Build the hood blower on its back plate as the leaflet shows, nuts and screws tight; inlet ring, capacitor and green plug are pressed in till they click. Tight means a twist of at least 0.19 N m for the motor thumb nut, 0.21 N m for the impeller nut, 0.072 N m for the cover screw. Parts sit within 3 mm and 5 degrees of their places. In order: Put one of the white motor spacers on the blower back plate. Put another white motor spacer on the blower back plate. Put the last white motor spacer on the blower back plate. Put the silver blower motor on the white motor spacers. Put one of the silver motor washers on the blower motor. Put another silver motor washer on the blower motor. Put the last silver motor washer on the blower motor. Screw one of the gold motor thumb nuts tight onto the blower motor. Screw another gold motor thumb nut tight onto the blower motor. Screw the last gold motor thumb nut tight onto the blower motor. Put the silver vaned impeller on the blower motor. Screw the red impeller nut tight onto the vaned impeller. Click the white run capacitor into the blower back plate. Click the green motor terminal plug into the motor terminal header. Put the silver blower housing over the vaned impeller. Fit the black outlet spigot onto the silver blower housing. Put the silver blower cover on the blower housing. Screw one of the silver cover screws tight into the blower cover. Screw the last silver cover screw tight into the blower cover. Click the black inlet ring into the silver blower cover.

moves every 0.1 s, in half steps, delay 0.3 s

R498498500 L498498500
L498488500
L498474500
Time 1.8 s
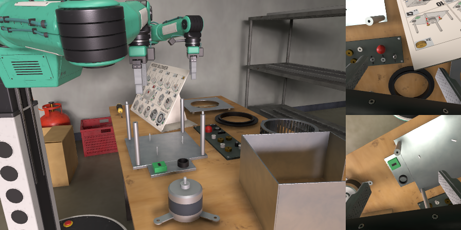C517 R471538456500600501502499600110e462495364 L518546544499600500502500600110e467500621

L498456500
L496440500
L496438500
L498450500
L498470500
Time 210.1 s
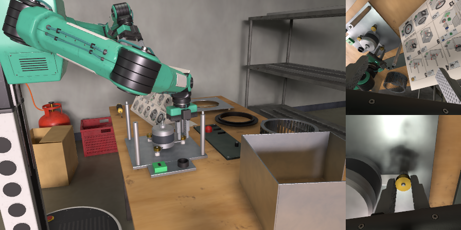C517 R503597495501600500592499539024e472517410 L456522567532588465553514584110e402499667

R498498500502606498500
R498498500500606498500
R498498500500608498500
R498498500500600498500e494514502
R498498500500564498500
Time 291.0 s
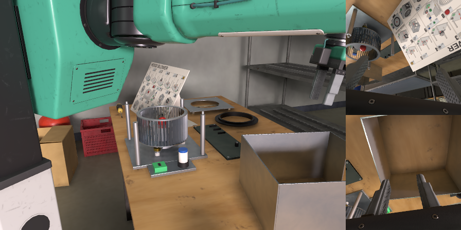C517 R586539407481598501504502400043e559485321 L437512571556580476557484581110e329497543

R581460460502538504500e509500513
R579460461502538504500e513500515
R579460461500538504500e517502521
R581460462500538504500
R581460462502536504500
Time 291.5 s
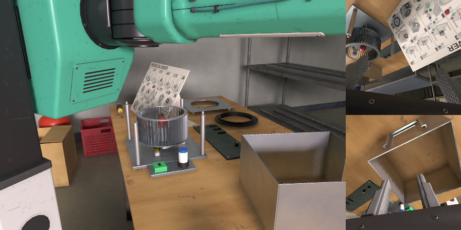C517 R608529397478597510470503405043e559486321 L437512571556580476557484581110e329497543

R581460460502536504500
R581464460500538504500
R579484461500538504500
R572514467500532504500
R550556477500522502500
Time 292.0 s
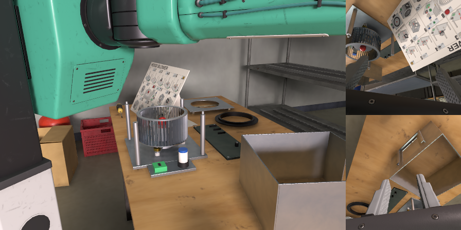C517 R630518387478596519440502420043e563486328 L437512571556580476557484581110e329497543

R523590490
R504606494498504498500
R498608498
R498608500
R498608500
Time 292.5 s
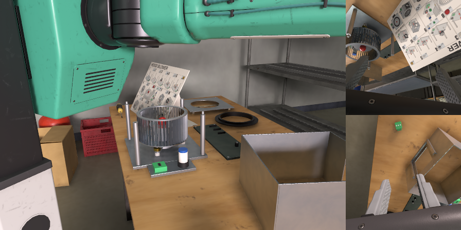C517 R644531381479595523425500434043e568486335 L437512571555580476557484581110e329497543

R498608500e509512515
R498606498e511514521
R500604498e514518529
R498606500
R500598500
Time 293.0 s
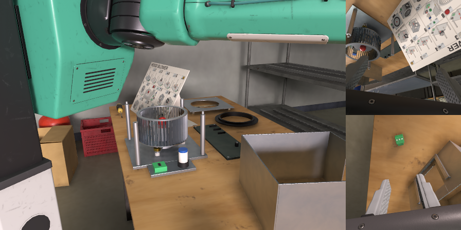C517 R644560381480595523424499435043e568490336 L437512571556580476557484581110e329497543

R498590500
R498570500500500498500
R498550500
R498524498
R496506500
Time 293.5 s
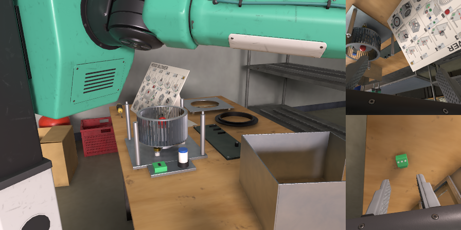C517 R644587381479595523424499435043e572497345 L437512571555580476557484581110e329497543

hold
hold
hold
hold
hold
